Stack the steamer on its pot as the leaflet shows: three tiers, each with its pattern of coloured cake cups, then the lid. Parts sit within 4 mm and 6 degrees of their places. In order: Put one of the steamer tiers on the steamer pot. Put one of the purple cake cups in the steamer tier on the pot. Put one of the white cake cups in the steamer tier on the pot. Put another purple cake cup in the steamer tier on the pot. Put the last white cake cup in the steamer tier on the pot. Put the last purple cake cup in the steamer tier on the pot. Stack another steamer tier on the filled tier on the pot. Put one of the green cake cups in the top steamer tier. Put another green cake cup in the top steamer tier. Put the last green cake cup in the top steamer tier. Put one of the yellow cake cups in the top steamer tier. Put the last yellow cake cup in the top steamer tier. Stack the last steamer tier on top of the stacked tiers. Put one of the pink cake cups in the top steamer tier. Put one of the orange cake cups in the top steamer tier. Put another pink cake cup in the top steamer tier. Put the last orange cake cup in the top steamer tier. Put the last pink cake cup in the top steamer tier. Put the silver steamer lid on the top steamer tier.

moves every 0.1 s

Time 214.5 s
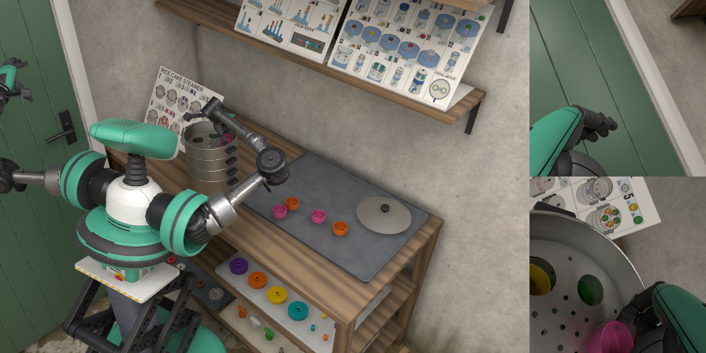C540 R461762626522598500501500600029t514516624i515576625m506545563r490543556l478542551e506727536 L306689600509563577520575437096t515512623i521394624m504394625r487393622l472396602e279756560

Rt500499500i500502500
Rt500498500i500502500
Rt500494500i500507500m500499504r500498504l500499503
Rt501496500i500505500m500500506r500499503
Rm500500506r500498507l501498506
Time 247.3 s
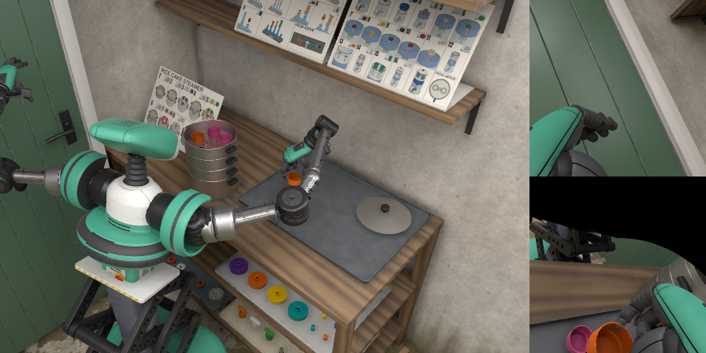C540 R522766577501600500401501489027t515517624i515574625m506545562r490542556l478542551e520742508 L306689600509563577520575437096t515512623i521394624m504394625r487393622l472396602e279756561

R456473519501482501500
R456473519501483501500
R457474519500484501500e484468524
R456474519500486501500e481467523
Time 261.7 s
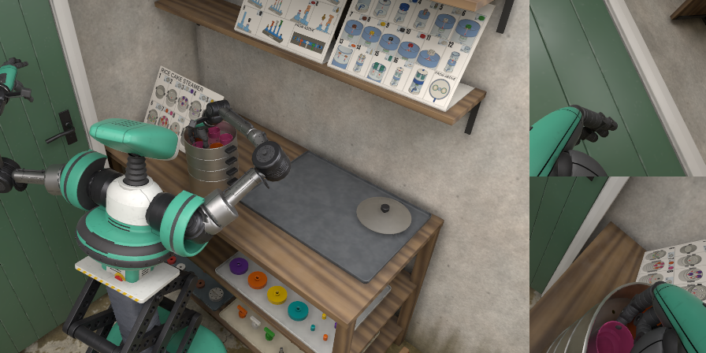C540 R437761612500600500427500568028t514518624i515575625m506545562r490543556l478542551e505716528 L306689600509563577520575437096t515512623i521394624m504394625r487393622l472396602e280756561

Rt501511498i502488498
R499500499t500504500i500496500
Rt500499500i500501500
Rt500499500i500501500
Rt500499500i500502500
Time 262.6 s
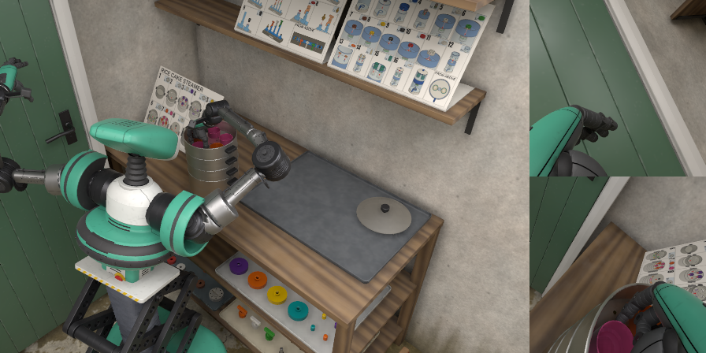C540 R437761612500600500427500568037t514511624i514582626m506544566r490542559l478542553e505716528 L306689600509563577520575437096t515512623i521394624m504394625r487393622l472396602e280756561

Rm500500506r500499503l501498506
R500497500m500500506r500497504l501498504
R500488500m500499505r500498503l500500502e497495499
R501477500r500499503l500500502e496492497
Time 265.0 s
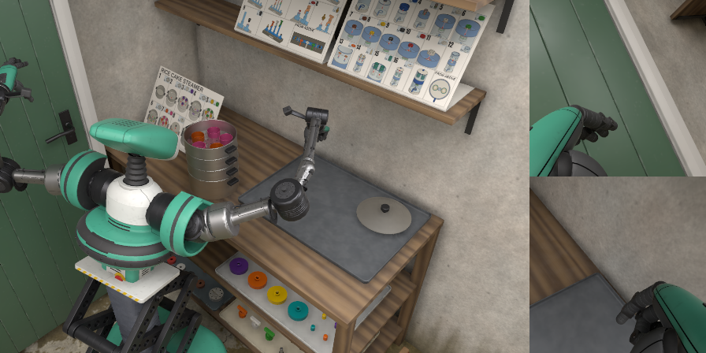C540 R541753602486599505535500594037t515511624i515582626m506544574r490540566l479539559e517728499 L306689600509563577520575437096t515512623i521394624m504394625r487393622l472396602e280756561

R549523484500518501500
R548524484500518501500
R547526483501518501500
R546527482501518501500
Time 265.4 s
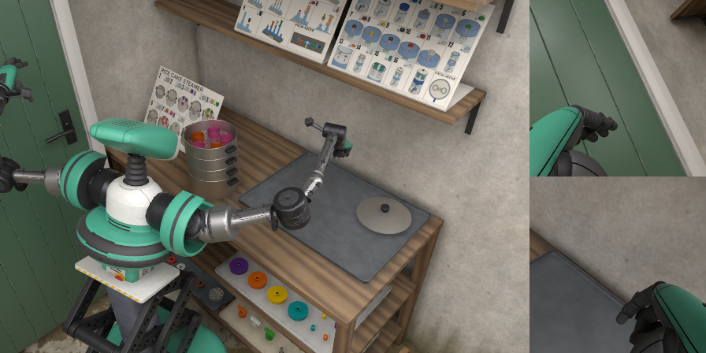C540 R561764595485598510558500582037t515511624i515582626m506544574r490540566l479539559e519733496 L306689600509563577520575437096t515512623i521394624m504394625r487393622l472396602e280756561

R545528481501518501500
R543528481501518501500e502508497
R543528480502518500500e502507497
R543528480502518500500e502510498
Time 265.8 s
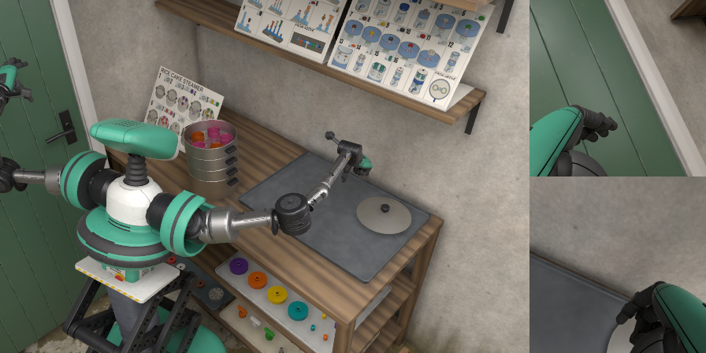C540 R580775587487598516577500564037t515511624i515582626m506544574r490540566l479539559e520737494 L306689600509563577520575437096t515512623i521394624m504394625r487393622l472396602e280756561

R543529479501518500500e503513502
R543529478501518501500e503512505
R543528478502518501500e502509509
R543525479502517500500
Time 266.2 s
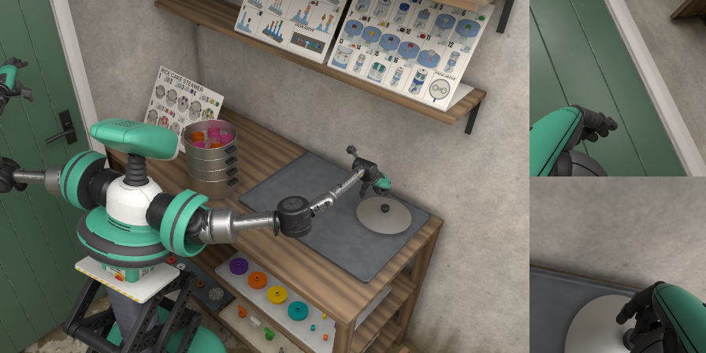C540 R598788578489597522591501542037t515511624i515582626m506544574r490540566l479539559e521742496 L306689600509563577520575437096t515512623i521394624m504394625r487393622l472396602e280756561

R540521482502516499500
R535516485501514499500
R521509491501509499500
hold
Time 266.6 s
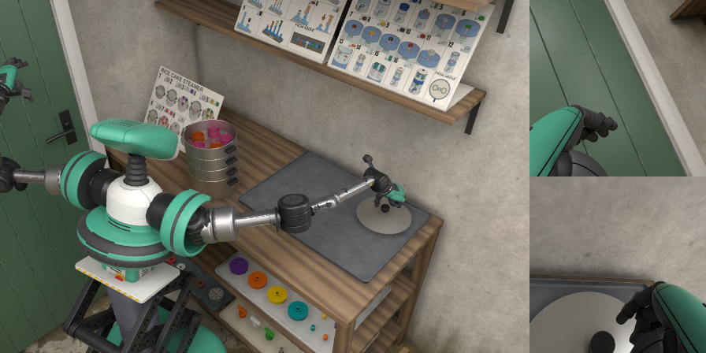C540 R610794573493597525596500526037t515511624i515582626m506544574r490540566l479539559e521745504 L306689600509563577520575437096t515512623i521394624m504394625r487393622l472396602e280756561

hold
hold
hold
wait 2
R500500501
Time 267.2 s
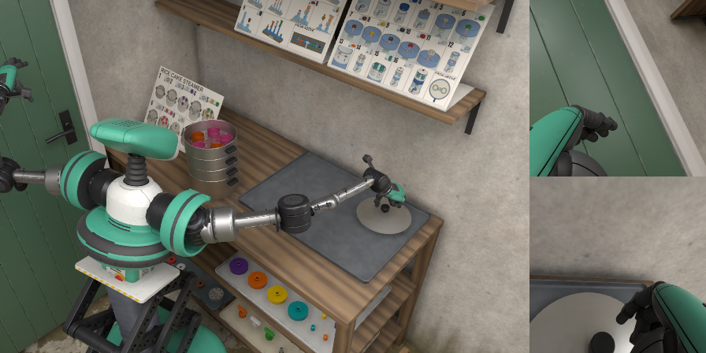C540 R610793573494597525596499526037t515511624i515582626m506544574r490540566l479539559e521745504 L306689600509563577520575437096t515512623i521394624m504394625r487393622l472396602e280756561

hold
hold
hold
R502503503499500501500
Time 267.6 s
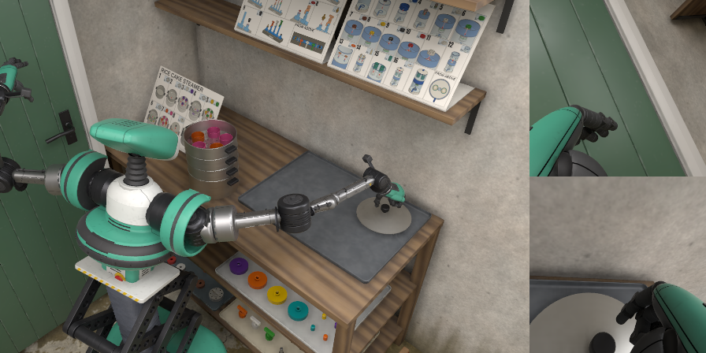C540 R610794574494597525596500526037t515511624i515582626m506544574r490540566l479539559e521745504 L306689600509563577520575437096t515512623i521394624m504394625r487393622l472396602e280756561

R503508505
R502512505
R501513502
R500511500
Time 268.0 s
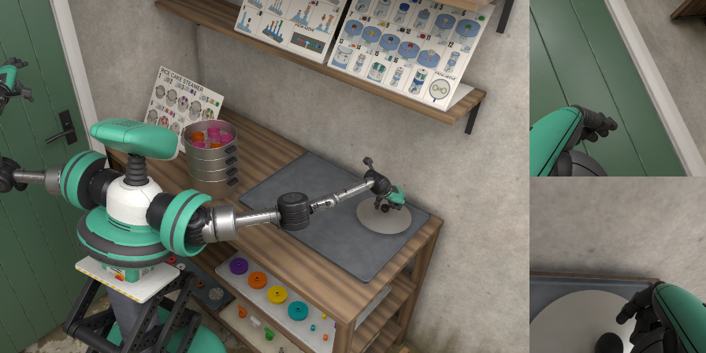C540 R611799575493597524596501526037t515511624i515582626m506544574r490540566l479539559e521748508 L306689600509563577520575437096t515512623i521394624m504394625r487393622l472396602e280756561

R500508499
R500504499
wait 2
Rt500502500i500498500
Rt500505500i500495500
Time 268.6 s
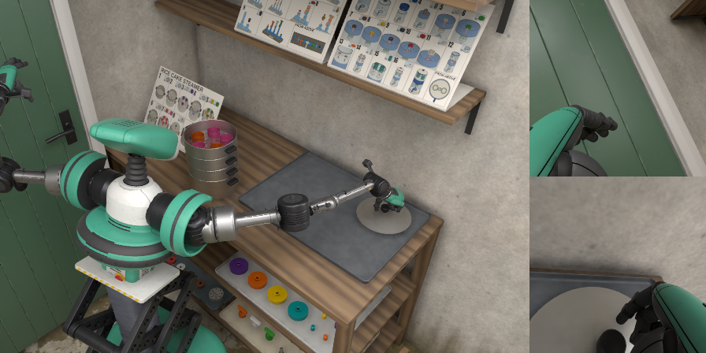C540 R611800575493597524596501526036t515512624i515582626m506544574r490540566l479539559e521749508 L306689600509563577520575437096t515512623i521394624m504394625r487393622l472396602e280756561

hold
Rt500504500i500495500
Rt500504500i500494500
Ri500494500
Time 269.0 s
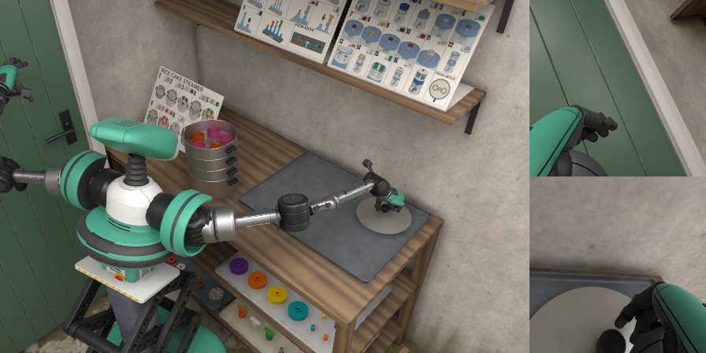C540 R611800575493597524596501526028t515517624i515575626m506544574r490540566l479539559e521749508 L306689600509563577520575437096t515512623i521394624m504394625r487393622l472396602e280756561

Rt500504500i500494500
Rt500504500i500494500
Rt500504500i500494500
Rt500504500i500494500
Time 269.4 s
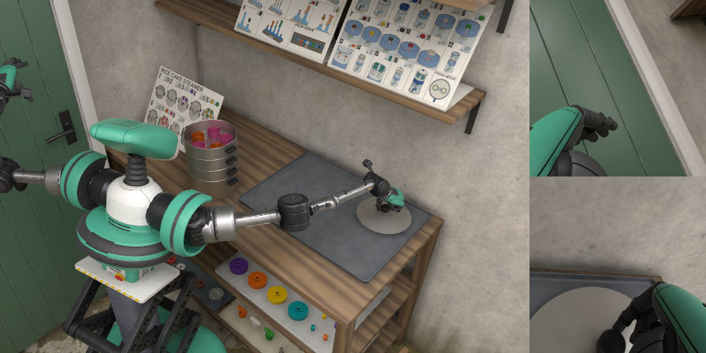C540 R611800575493597524596501526020t515522624i515569626m506544574r490540566l479539559e521749508 L306689600509563577520575437096t515512623i521394624m504394625r487393622l472396602e280756561

Rt500505500i500498500
Rt500505500
Rt501511497i502486496m500500499r500500499l500500499
Rt502523493i504473490m500500497r500500497l500500498
Rt504532487i507465484l501500497
Rm500500497r500500497
Rt503533487m500500497r500500497l501501497
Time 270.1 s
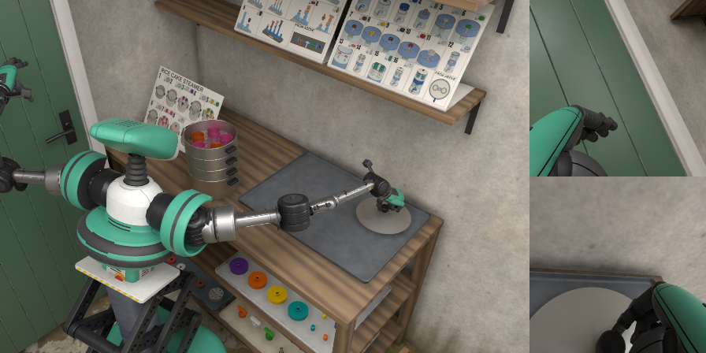C540 R611800575493597524596501526014t515525624i515565625m507544571r490540563l479539557e521749508 L306689600509563577520575437096t515512623i521394624m504394625r487393622l472396602e280756561

Rt503533488m500500497r500500497
Rm500500497r500500497l500500498
Rm500500497r500501497l500500498
hold
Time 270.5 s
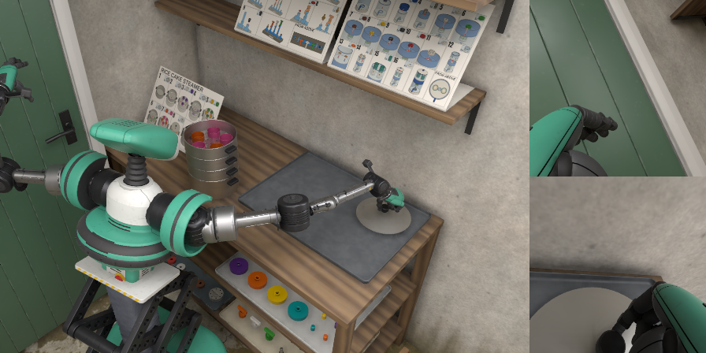C540 R611800575493597524596501526014t515525624i515565625m507544567r490540559l479539554e521749508 L306689600509563577520575437096t515512623i521394624m504394625r487393622l472396602e280756561

Rm500500497r500501498l500501498
hold
hold
Rm500501498r500501499l500501499
hold
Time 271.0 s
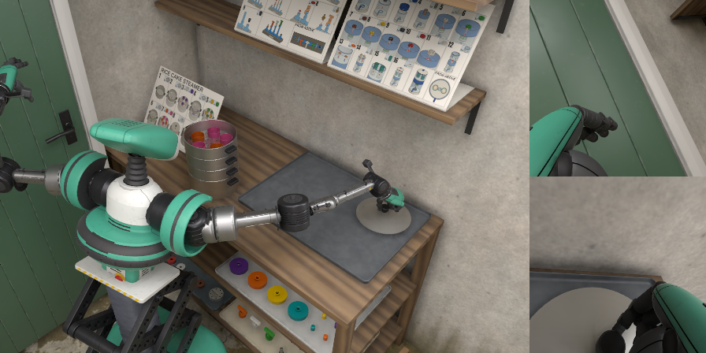C540 R611800575493597524596501526015t515525624i515565625m507545563r490541557l478541551e521749508 L306689600509563577520575437096t515512623i521394624m504394625r487393622l472396602e280756561

hold
R499487500r499501499
R498474500
R491463505
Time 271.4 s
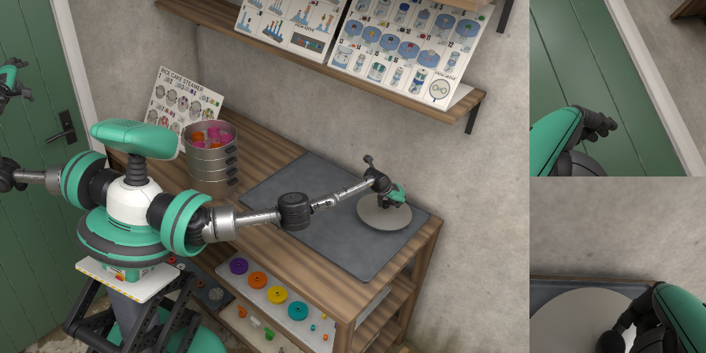C540 R611794575493597524597501526015t515525624i515565625m507545562r490542556l478541551e521747507 L306689600509563577520575437096t515512623i521394624m504394625r487393622l472396602e280756561

R481460510e498478486
R470460516e498479482
R463463519e498486481
R459465521e498489485
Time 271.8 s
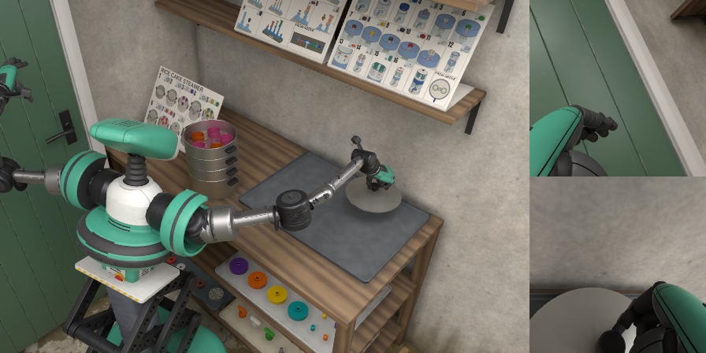C540 R598778582493597524596500526015t515525624i515565625m507545562r490542556l478541551e520739500 L306689600509563577520575437096t515512623i521394624m504394625r487393622l472396602e280756561

R458467521e497488490
R457467522e496487494
R456469521e497488499
R455469521e496486501
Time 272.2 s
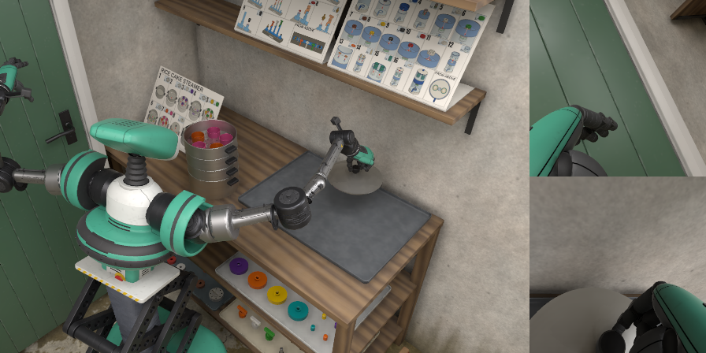C540 R579765591493597525596500526015t515525624i515565625m507545562r490542556l478541551e519734497 L306689600509563577520575437096t515512623i521394624m504394625r487393622l472396602e280756561

R455470521500499500500e496486504
R454471520500496500500e496487504
R454472520500492501500e496489505
R453473519500490501500e495488505
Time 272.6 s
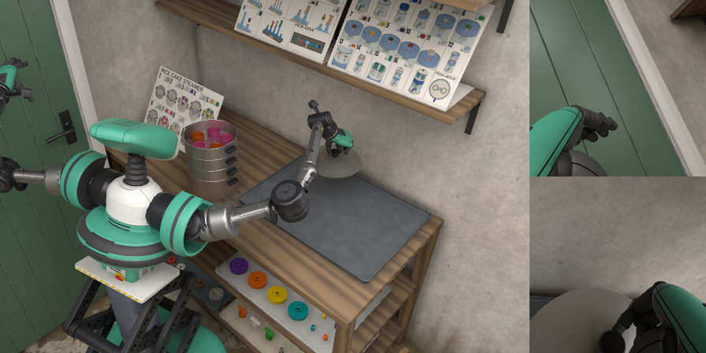C540 R560753599491597524594500533015t515525624i515565625m507545562r490542556l478541551e518729498 L306689600509563577520575437096t515512623i521394624m504394625r487393622l472396602e280756561

R453473519500489501500e495488507
R452475518500489501500e495488507
R451476518501488501500e494486508
R450478517500488500500
